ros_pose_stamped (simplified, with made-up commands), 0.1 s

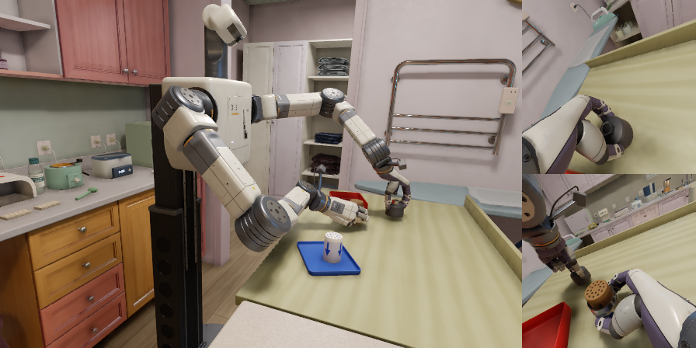R 491 175 913, 30 81 -50, 94 -34 1, 48, tips 16 15 124, 24 78 125, 7 78 125, -10 42 56, -22 42 51. L 623 278 935, 0 0 -100, -75 -66 0, 48, tips 17 -13 125, 25 -76 125, 7 -76 125, -10 -43 56, -22 -42 51. Base. Camera 526 -860 1281, -34 91 -23, 93 35 3
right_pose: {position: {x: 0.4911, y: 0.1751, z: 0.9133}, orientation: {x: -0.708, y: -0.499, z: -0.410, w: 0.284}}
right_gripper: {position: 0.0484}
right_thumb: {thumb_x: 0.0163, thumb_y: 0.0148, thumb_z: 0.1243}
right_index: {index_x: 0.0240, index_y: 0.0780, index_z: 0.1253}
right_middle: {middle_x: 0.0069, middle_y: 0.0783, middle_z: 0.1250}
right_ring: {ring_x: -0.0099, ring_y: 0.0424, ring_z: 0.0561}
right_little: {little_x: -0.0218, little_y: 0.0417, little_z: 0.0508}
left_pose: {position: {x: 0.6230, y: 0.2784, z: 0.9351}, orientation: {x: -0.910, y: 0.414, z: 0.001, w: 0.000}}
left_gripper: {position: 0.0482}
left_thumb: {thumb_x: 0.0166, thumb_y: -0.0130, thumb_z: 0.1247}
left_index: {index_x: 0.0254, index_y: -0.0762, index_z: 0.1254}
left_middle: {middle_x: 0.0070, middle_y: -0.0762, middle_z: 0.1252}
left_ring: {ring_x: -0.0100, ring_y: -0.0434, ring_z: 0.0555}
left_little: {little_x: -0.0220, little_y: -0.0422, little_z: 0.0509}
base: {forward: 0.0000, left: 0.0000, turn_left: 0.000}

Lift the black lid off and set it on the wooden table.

right_pose: {position: {x: 0.4910, y: 0.1757, z: 0.9120}, orientation: {x: -0.709, y: -0.499, z: -0.409, w: 0.285}}
right_gripper: {position: 0.0336}
right_thumb: {thumb_x: 0.0201, thumb_y: 0.0608, thumb_z: 0.1073}
right_index: {index_x: 0.0221, index_y: 0.0514, index_z: 0.1183}
right_middle: {middle_x: 0.0052, middle_y: 0.0555, middle_z: 0.1179}
right_ring: {ring_x: -0.0102, ring_y: 0.0418, ring_z: 0.0564}
right_little: {little_x: -0.0211, little_y: 0.0408, little_z: 0.0512}
left_pose: {position: {x: 0.6229, y: 0.2784, z: 0.9191}, orientation: {x: -0.907, y: 0.421, z: 0.002, w: -0.001}}
left_gripper: {position: 0.0333}
left_thumb: {thumb_x: 0.0214, thumb_y: -0.0604, thumb_z: 0.1085}
left_index: {index_x: 0.0219, index_y: -0.0518, index_z: 0.1191}
left_middle: {middle_x: 0.0058, middle_y: -0.0525, middle_z: 0.1163}
left_ring: {ring_x: -0.0101, ring_y: -0.0436, ring_z: 0.0553}
left_little: {little_x: -0.0217, little_y: -0.0422, little_z: 0.0509}
base: {forward: 0.0000, left: -0.0001, turn_left: 0.000}
